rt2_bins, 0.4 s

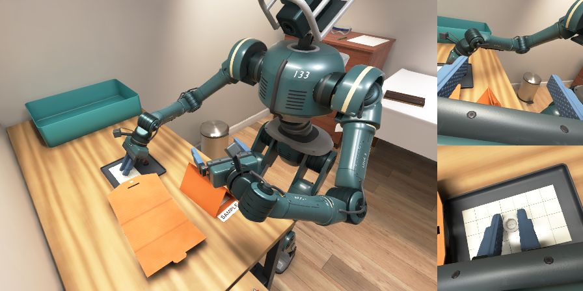R 590 -331 24, 62 -6 -78, -9 -100 0, 21. L 452 36 265, -35 -93 -7, -94 35 -3, 110. Base. Camera 791 403 658, -54 -58 -61, -72 69 -1

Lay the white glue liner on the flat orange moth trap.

0 128 126 142 128 128 128 216 128 128 128 128 128 128 0 128 128 128
